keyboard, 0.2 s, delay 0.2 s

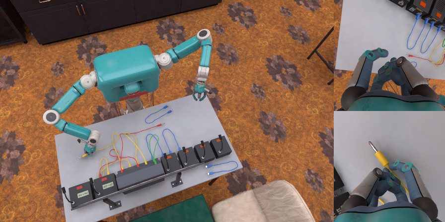R -554 1631 503, -42 87 -27, 75 49 44, 0, tips 0 18 95, 7 0 121, 0 -16 67, -8 0 121. L 237 1370 813, -4 91 -41, -9 -41 -91, 0, tips 0 -18 95, 12 0 123, 0 16 67, -12 0 123. Base. Camera 1659, 1 88 47, 100 -1 0

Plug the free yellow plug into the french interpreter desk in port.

R> a3 r20 s15 q15 j1
